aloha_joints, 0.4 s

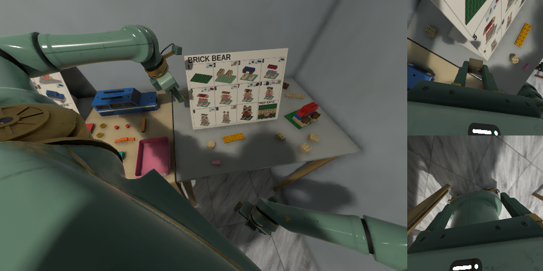R joints 81 11 -133 100 -143 61 -86, 321 -70 587, 0 0 -100, 0 -100 0, 110. L joints 87 94 -77 126 109 -80 34, 432 403 922, 34 -13 -93, -37 -93 -1, 30. Torso joints 241. Base. Head 40 54. Camera 163 47 1265, 44 37 -81, 64 -77 0
[1.525, 1.648, -1.336, 2.198, 1.894, -1.394, 0.590, 0.28, 1.405, 0.194, -2.323, 1.746, -2.500, 1.061, -1.497, 1.00, 0.241, 0.000, 0.000, 0.000, 0.699, 0.951]

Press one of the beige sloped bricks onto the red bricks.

[1.579, 1.385, -1.417, 2.332, 1.739, -1.489, 1.031, 0.19, 1.405, 0.195, -2.324, 1.747, -2.501, 1.061, -1.497, 1.00, 0.241, 0.000, 0.000, 0.000, 0.698, 0.951]
